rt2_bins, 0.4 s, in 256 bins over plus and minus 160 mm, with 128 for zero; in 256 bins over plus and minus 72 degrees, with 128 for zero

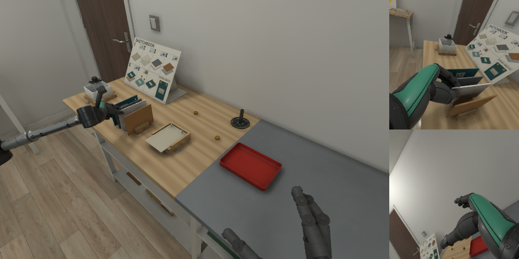R 401 -453 349, 62 78 11, 68 -60 42, 96, tips 15 -12 123, 21 106 124, 4 106 125, -13 107 122, -28 104 102. L 730 220 121, 77 -19 -61, -23 -97 0, 0, tips 15 -40 124, 23 -53 125, 6 -54 125, -9 -40 59, -21 -40 54. Base. Camera 219 -438 638, 68 37 -63, 48 -88 -1

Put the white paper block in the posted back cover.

0 128 128 128 128 128 128 0 128 128 128 128 128 128 128 128 128 128 128 128 128 128 128 124 128 188 115 131 128 255 128 128 128 128 128 128 128 128 128 128 127 126 128 127 127 128 128 128
